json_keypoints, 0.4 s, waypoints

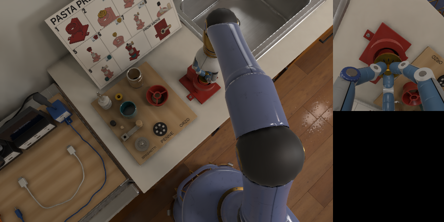R 477 -171 1034, -1 0 -100, -19 98 0, 6, tips 0 -12 146, 9 5 146, -10 5 146. Base. Camera 258 127 1759, 26 -15 -96, -59 -81 -3
{"arm": {"points": [477.3, -170.7, 1153.8, 479.0, -183.4, 1033.7, 474.2, -157.8, 1033.8], "thumb": [0.0, -11.8, 146.1], "index": [9.0, 5.1, 145.8], "middle": [-9.5, 5.3, 146.1]}, "base": [0.0, 0.0, 0.000]}

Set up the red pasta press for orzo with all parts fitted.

{"arm": {"points": [477.8, -170.7, 1153.1, 480.2, -181.4, 1033.2, 476.4, -161.7, 1033.0], "thumb": [0.0, 2.5, 138.6], "index": [-9.6, -4.9, 133.8], "middle": [8.5, -6.4, 133.1]}, "base": [0.0, 0.3, 0.000]}
